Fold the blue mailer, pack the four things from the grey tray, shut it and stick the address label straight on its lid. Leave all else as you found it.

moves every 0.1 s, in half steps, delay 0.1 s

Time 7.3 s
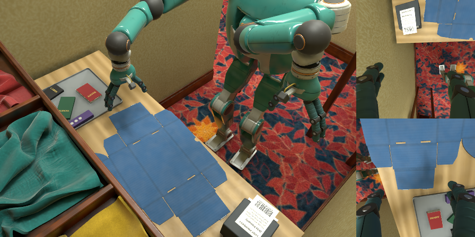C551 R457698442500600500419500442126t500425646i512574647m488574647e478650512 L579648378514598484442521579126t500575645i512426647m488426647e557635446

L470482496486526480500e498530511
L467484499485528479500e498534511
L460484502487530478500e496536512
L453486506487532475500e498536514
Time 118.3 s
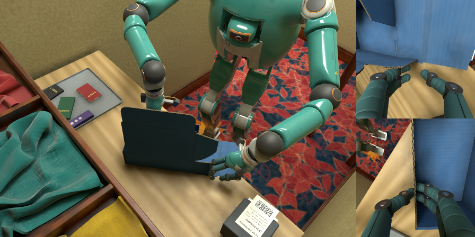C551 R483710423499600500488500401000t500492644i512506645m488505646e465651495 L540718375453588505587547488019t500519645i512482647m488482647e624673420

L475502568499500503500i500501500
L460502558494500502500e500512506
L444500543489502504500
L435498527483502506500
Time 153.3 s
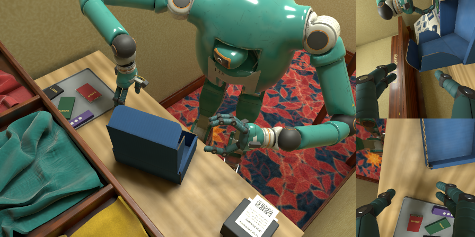C551 R457699442496600502451499413084t500449646i512550647m488550647e425630503 L529673381401489495491594469078t500548645i512453647m488452647e650701417

R407514555500516503500
R409516553500514503500
R409518553502514504500
R407520555502514504500
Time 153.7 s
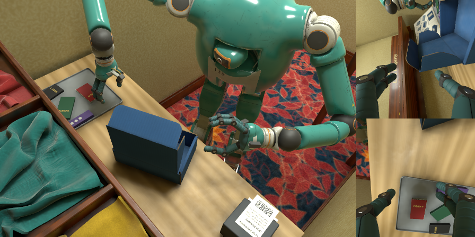C551 R437702454494600503442499419084t500449646i512550647m488550647e430615519 L529673381401489495491594469078t500548645i512453647m488452647e650701417

R410520555500514503500
R409520556499512504500
R417518552500510503500
R449510534500508503500
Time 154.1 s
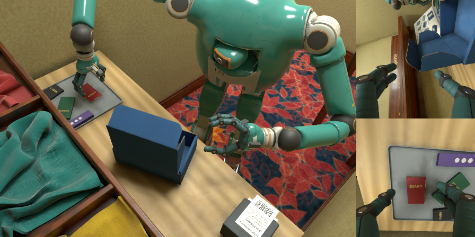C551 R417707467492600504434498425084t500449646i512550647m488550647e434607524 L529673381401489495491595469078t500548645i512453647m488452647e650701417

R483502512
R499500502500500500500
hold
hold
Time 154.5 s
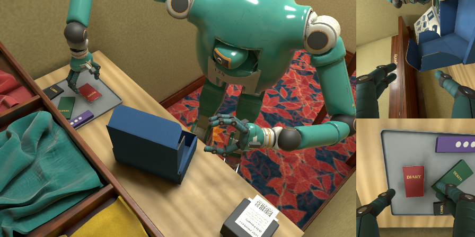C551 R413707469492600504433498426084t500449646i512550647m488550647e435606525 L529673381401489495491595469078t500548645i512453647m488452647e650701417

R504542501t500504500i500496500m500496500
R509578502t500505500i500497500m500497500
R507572500t500514499i500490500m500490500
R500542500t500501500i500498500m500498500
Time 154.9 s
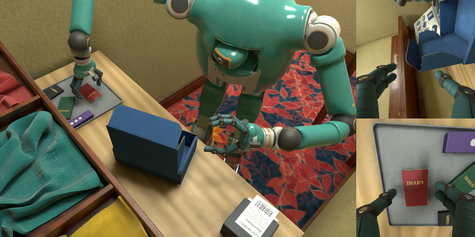C551 R414718470493600504433498426078t500453646i512547647m488547647e433611523 L529673381401489495491595469078t500548645i512453647m488452647e650701417

R499520502t500510500i500491500m500491500
R502506501t500495500i500502500m500502500
Rt500495500
Rt500492500
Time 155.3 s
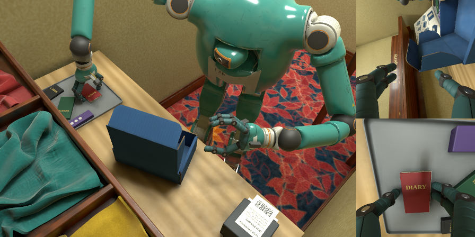C551 R414721470492600504433498426066t500459645i512542647m488542647e431614522 L529673381401489495491594469078t500548645i512453647m488452647e650701417

Rt500493501i500503500
Rt500503501i500496500m500496500
Rt500512500i500488500m500488500
hold
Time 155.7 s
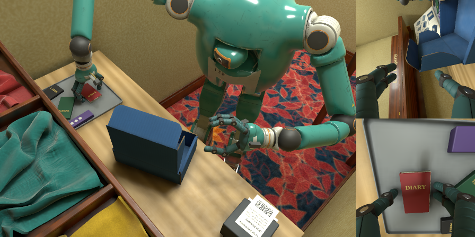C551 R414721470492600504433498426071t500456646i512543647m488543647e431614522 L529673381401489495491595469078t500548645i512453647m488452647e650701417

R498502499t500512500i500488500m500488500
Rt500511500i500495500m500495500 L498500499
Rt500505499i500497499m500497499
Rt500517496i500489497m500489497
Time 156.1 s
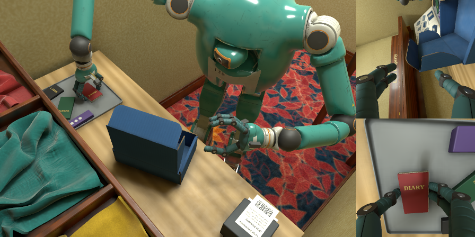C551 R414721470493600504433498426055t500462646i512533647m488534647e431614522 L529673381401489495491594469078t500548645i512453647m488452647e650701417

R498504499t500527492i500481495m500480495
Rt500530491i500479494m500478494
Rt500530491i500477494m500477494
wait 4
R500500500
R500490500
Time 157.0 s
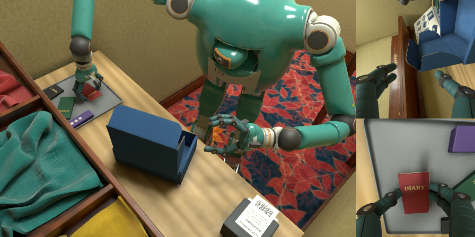C551 R414721470492600504433498426052t500464645i512533646m488533646e431614522 L529673381401489495491594469078t500548645i512453647m488452647e650701417

R501476498500498500500
R513452490500488500500
R529438479500478500500
R548446464500464500500
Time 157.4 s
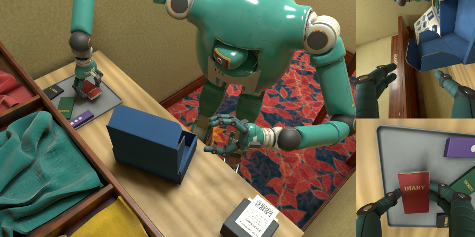C551 R416714468492600504437498422052t500464645i512533646m488533646e433611523 L529673381401489495491594469078t500548645i512453647m488452647e650701417

R565466452500452500500
R577474446500446500500
R580472445500446500500
R579472447500448500500
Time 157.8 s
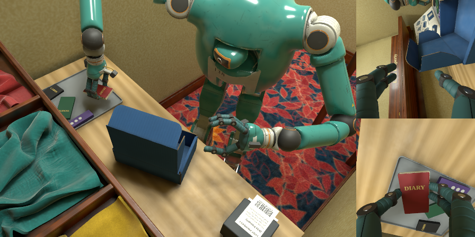C551 R430706458491600501469498405052t500464645i512533646m488533646e433610522 L529673381401489495491595469078t500548645i512453647m488452647e650701417

R580474445500446500500
R582476442501446498500
R582476439501446498500e476556436
R580480438500448500500e480556424
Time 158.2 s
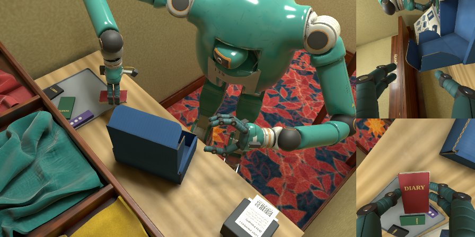C551 R448700445492600498509499400052t500464645i512533646m488533646e428621515 L529673381401489495491594469078t500548645i512453647m488452647e650701417

R580484435500446500500
R577490436501446498500
R574490430498446499500
R569496427498448499500
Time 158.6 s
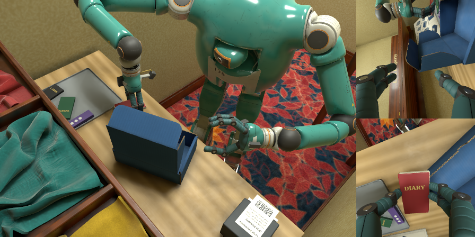C551 R465697431494600495548499412052t500464645i512533646m488533646e425634496 L529673381401489495491595469078t500548645i512453647m488452647e650701417

R564502423500448500500
R561504421500446500500
R558506418500446500500
R550508415500446500500
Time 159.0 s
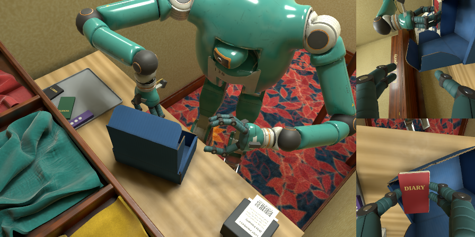C551 R479698413497600494579499439052t500464645i512533646m488533646e429644474 L529673381401489494491595469078t500548645i512453647m488452647e650701417

R544510420498450499500
R526506449497470500500
R508502483497490500500
hold
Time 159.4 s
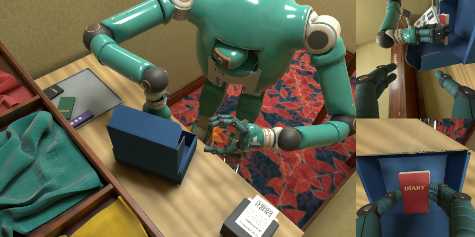C551 R486699399499600493593499464052t500464645i512533646m488533646e438648458 L529673381401489495491595469078t500548645i512453647m488452647e650701417

hold
R500500500500500500500
hold
R500510500
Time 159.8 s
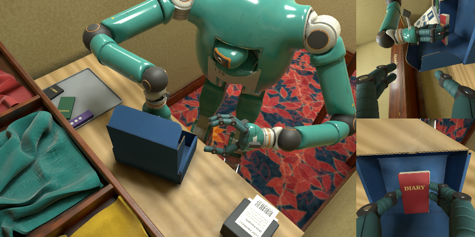C551 R486699400499600493593498464052t500464645i512533646m488533646e437648459 L529673381401489495491595469078t500548645i512453647m488452647e650701417

R500528500
R500544500
R500546500
R499546502
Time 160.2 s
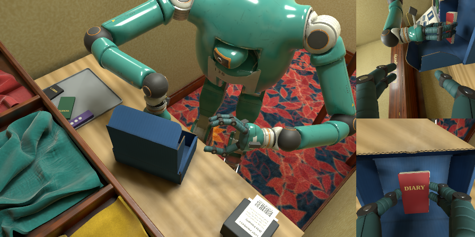C551 R486706400499600493593499464052t500464645i512533646m488533646e438651459 L529673381401489495491595469078t500548645i512453647m488452647e650701417

R499546502
R499546502
R500544500
R502534501500498500500e503510500
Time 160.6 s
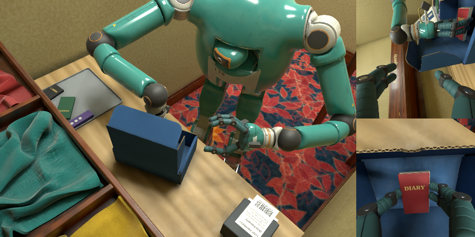C551 R486716400499600493593499464052t500464645i512533646m488533646e438656460 L529673381401489495491595469078t500548645i512453647m488452647e650701417

R502516501
hold
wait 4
R498498499
hold
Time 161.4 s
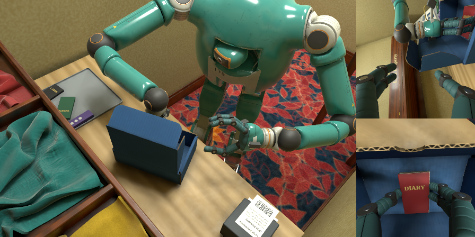C551 R486720400499600493594499465052t500464645i512533646m488533646e438658460 L529673381401489495491594469078t500548645i512453647m488452647e650701417

hold
hold
R500502500
R500506500
R500510500
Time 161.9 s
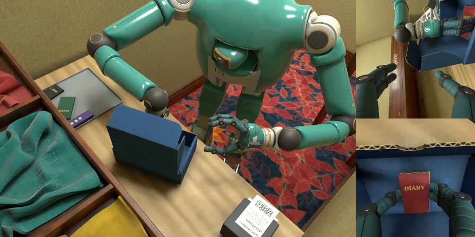C551 R486720400499600493594499465052t500464645i512533646m488533646e438658460 L529673381401489495491595469078t500548645i512453647m488452647e650701417

R499512502
R499512502
R500512500
R500510500
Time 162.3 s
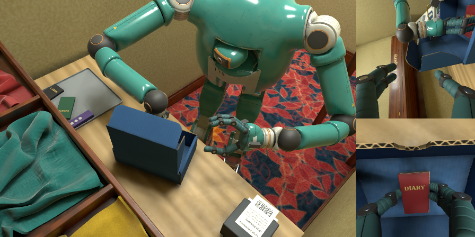C551 R486722400499600493594499465052t500464645i512533646m488533646e439659460 L529673381401489495491595469078t500548645i512453647m488452647e650701417

R500500500
hold
hold
hold
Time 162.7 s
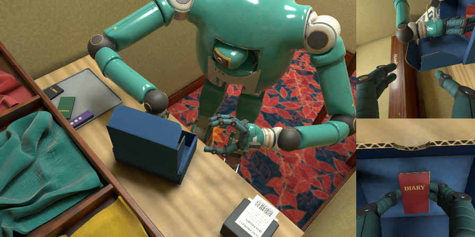C551 R486722400499600493594499465052t500464645i512533646m488533646e439659460 L529673381401489495491595469078t500548645i512453647m488452647e650701417

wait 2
Rt500516497i500487498m500487498
Rt500502500i500499500m500499500
Rt500499500i500501500m500501500
Rt500498500i500502500m500502500
Rt500497500i500503500m500503500
Rt500493500i500508500m500508500
Rt500492500i500509500
Rt500492500i500506500
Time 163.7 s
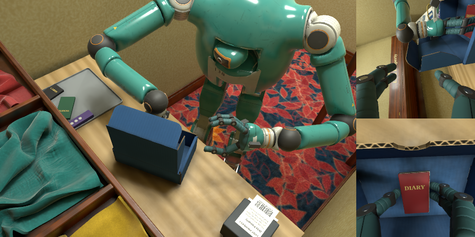C551 R486722400499600493594499465060t500460645i512537646m488538647e439659460 L529673381401489495491594469078t500548645i512453647m488452647e650701417

Rm500502500
Rt500497500
Rt500500501
Rt500503500
R500498500t500504500i500498500m500498500
R501496498t500508500i500495500m500495500
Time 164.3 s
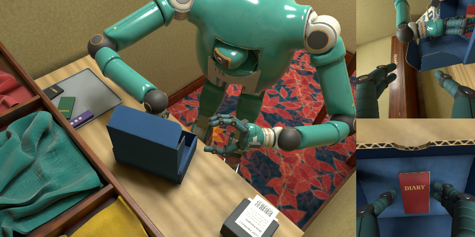C551 R486722400499600493594499465073t500453645i512543646m488543647e439659460 L529673381401489495491594469078t500548645i512453647m488452647e650701417

Rt500501500i500501500m500501500
R500498500i500502500m500502500
Rt500498500
Ri500501500m500501500
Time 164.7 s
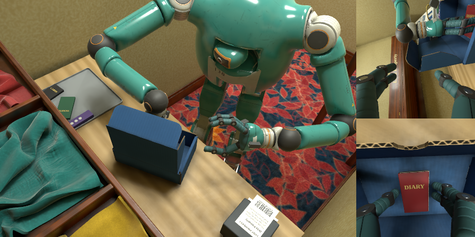C551 R486721400499600493594499465069t500456645i512542646m488542647e439659460 L529673381401489495491595469078t500548645i512453647m488452647e650701417

hold
R500486500t500493500i500507500m500507500
R500458500t500491500i500508500m500509500
R500428500
R503404500500502500500i500504500
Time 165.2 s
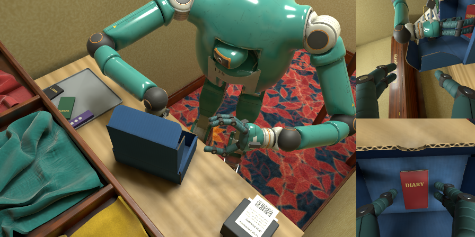C551 R486717400499600493594499465079t500451645i512547647m488547647e438657460 L529673381401489495491595469078t500548645i512453647m488452647e650701417

R490408513500500500500t500499500
R462440539
R438472561500496500500
R424488570503492500500
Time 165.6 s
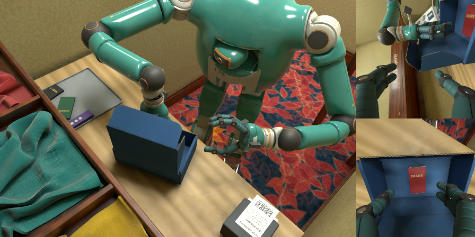C551 R483700404499600492594499465086t500448645i512551647m488551647e434648464 L529673381401489495491595469078t500548645i512453647m488452647e650701417

R416496569503490500500
R412498566500490500500
R408498561500490500500e480446605
R402500556500488500500
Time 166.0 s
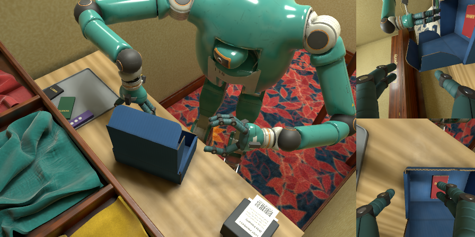C551 R465698419499600493596499471086t500448645i512551647m488551647e426640486 L529673381401489495491595469078t500548645i512453647m488452647e650701417

R400504552500486500500
R396506546502486501500
R396508544502486501500
R398510540500484500500
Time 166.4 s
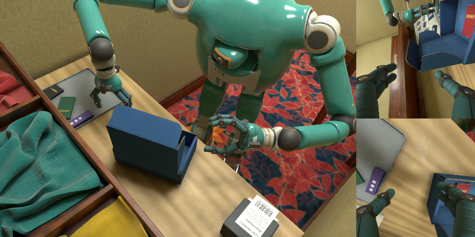C551 R443698431500600493598499481086t500448645i512551647m488551647e425628506 L529673381401489495491594469078t500548645i512453647m488452647e650701417

R398512540500484500500
R397514542500486500500
R399518543500486500500
R400520544500486500500
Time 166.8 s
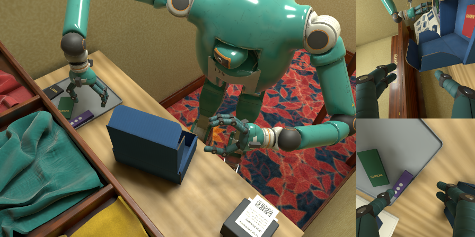C551 R421701440501600494600498492086t500448645i512551647m488551647e427621515 L529673381401489495491595469078t500548645i512453647m488452647e650701417

R400524544502486501500
R400528544500486503500
R422524536499490502500
R461512518
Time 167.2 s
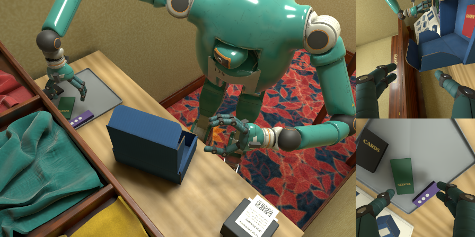C551 R399706450502600494600498503086t500448645i512551647m488551647e428622516 L529673381401489495491595469078t500548645i512453647m488452647e650701417

hold
hold
hold
R500500500
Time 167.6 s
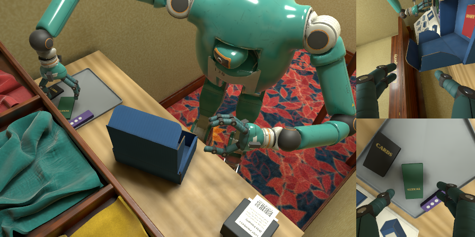C551 R394707452502600494600498504086t500448645i512551647m488551647e427623516 L529673381401489495491594469078t500548645i512453647m488452647e650701417

R497518500t500506500i500495500m500495500
R496558499
R496576499i500495500
R497558500t500501500i500498500e494524485
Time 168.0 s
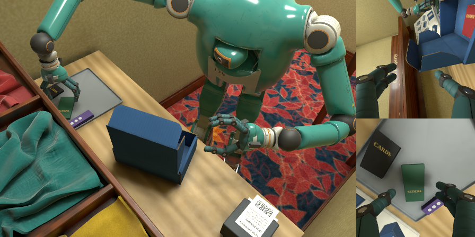C551 R393713452502600494600498504080t500452645i512548647m488548647e426626515 L529673381401489495491594469078t500548645i512453647m488452647e650701417

R499532502t500509500i500492500m500492500
R501512498t500498500i500499500m500499500
Rt500506500i500493500m500493500
Rt500497500i500503500m500502500
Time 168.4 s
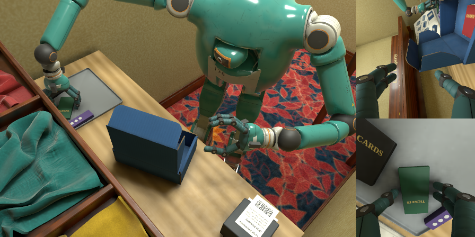C551 R393721452502600494600498504070t500456645i512543647m488543647e426630513 L529673381401489495491594469078t500548645i512453647m488452647e650701418

hold
Rt500506500i500493500m500494500
Rt500512500i500488500m500488500
R499504502
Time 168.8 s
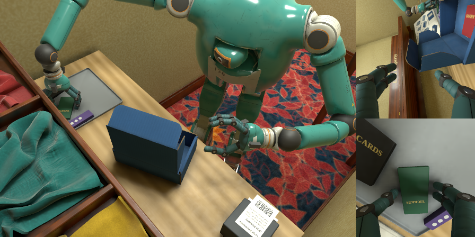C551 R393721452502600494600499504067t500457645i512541647m488541647e426629513 L529673381401489495491595469078t500548645i512453647m488452647e650701418

Rt500512500i500488500m500489500
R502504501t500508499i500494499m500494499
Rt500519495i500486497m500486497
Rt500530491i500479495m500479494
Rt500529491
Rt500530491i500477494m500476494
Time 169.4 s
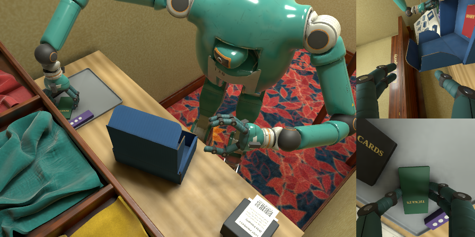C551 R393721452502600494600499504052t500464645i512534647m488533647e426629513 L529673381401489495491595469078t500548645i512453647m488452647e650701418

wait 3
R502498501
R502488501
R510468497500502500500
R526446492500506500500
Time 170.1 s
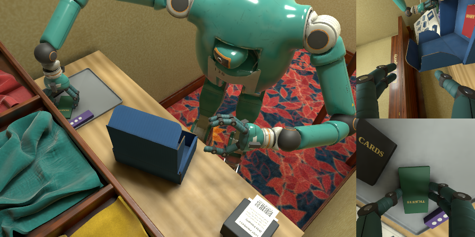C551 R393719452502600494600498504052t500465645i512534647m488533647e426629513 L529673381401489495491595469078t500548645i512453647m488452647e650701418

R548444487500510500500
R577460478501514498500
R595474472501516498500
R598474467500514500500
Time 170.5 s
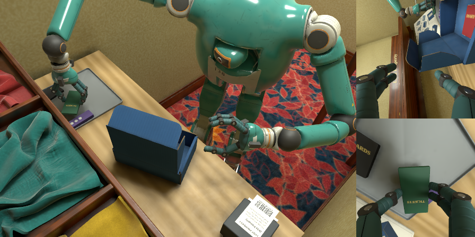C551 R406709449501600494600498495052t500465645i512534647m488533647e427622516 L529673381401489495491594469078t500548645i512453647m488452647e650701418

R598472467500514500500
R598470464500514500500
R596472463500512497500
R598472461500512497500
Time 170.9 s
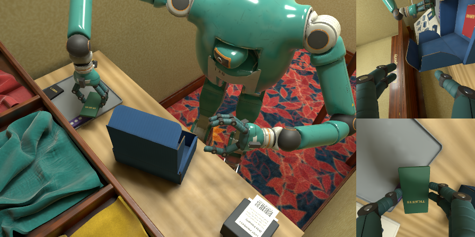C551 R427703441500600494599499485052t500465645i512534647m488533647e428621515 L529673381401489495491594469078t500548645i512453647m488452647e650701418

R597474459501512498500
R594478456500510500500
R595482452500510500500
R593486451500510500500e496546416
